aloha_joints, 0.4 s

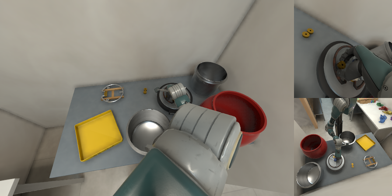R joints -26 15 40 120 10 -73 31, 283 -485 98, 0 0 -100, 57 -82 0, 26, tips 15 28 125, 24 70 126, 7 68 126, -10 40 66, -21 39 59. Torso joints 774. Base. Head -48 56. Camera 99 -56 733, 37 -41 -83, -74 -67 0
[-0.459, 0.260, 0.694, 2.093, 0.175, -1.272, 0.534, 0.27, 0.015, 0.028, 0.125, 0.024, 0.070, 0.126, 0.007, 0.068, 0.126, -0.010, 0.040, 0.066, -0.021, 0.039, 0.059, 0.774, 0.000, 0.000, 0.000, -0.838, 0.976]

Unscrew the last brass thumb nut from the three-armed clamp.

[-0.624, 0.416, 0.711, 2.037, 0.548, -1.074, 0.219, 0.05, 0.016, 0.043, 0.120, 0.023, 0.059, 0.124, 0.006, 0.060, 0.123, -0.010, 0.040, 0.064, -0.021, 0.039, 0.057, 0.774, 0.000, 0.000, 0.000, -0.837, 0.976]
